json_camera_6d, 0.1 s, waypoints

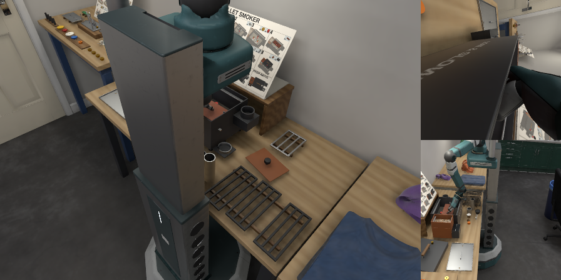R -23 -163 1277, 46 23 86, -70 -49 51, 43, tips 15 7 125, 15 85 125, 6 45 63. Base. Camera 1658, 1 -71 -70
{"arm": {"position": [-0.023, -0.163, 1.277], "rotation": [-0.541, 0.839, 0.064, -0.703, -0.493, 0.512], "gripper": 0.043, "thumb": [0.015, 0.007, 0.125], "index": [0.015, 0.085, 0.125], "middle": [0.006, 0.045, 0.063]}, "base": [0.000, 0.000, 0.000]}

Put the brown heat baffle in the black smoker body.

{"arm": {"position": [-0.023, -0.162, 1.278], "rotation": [-0.537, 0.840, 0.074, -0.702, -0.494, 0.513], "gripper": 0.028, "thumb": [0.014, 0.039, 0.120], "index": [0.017, 0.054, 0.119], "middle": [0.006, 0.044, 0.063]}, "base": [0.000, 0.000, 0.000]}
